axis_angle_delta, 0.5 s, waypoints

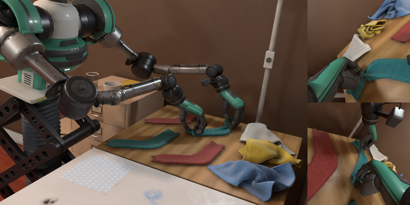R 526 179 191, 6 3 -100, 81 59 7, 7, tips 16 42 119, 21 61 123, 4 67 123, -12 66 121, -28 68 109. L 643 315 195, 0 0 -100, -97 24 0, 0, tips 19 -49 121, 27 -58 126, 4 -53 124, -13 -50 122, -27 -52 109. Base. Camera 832 -882 670, -38 87 -33, 90 42 7

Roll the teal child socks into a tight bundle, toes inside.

right position: 0.2 0.0 -0.1; rotation: 0.51 -0.86 0.00 1.0; gripper: 0.0; thumb: 0.1 1.3 -0.4; index: -0.1 -1.1 -0.3; middle: 0.0 -0.8 -0.1; ring: 0.0 -0.7 0.0; little: 0.0 -0.7 0.0
left position: 0.0 0.0 -0.1; rotation: 0.60 0.14 -0.78 0.1; thumb: 0.2 -2.6 -1.7; index: -0.7 2.2 -1.1; middle: 0.1 0.7 -0.4; ring: 0.0 0.0 0.0; little: 0.0 0.0 0.0
base: 0.0 0.0 0.0
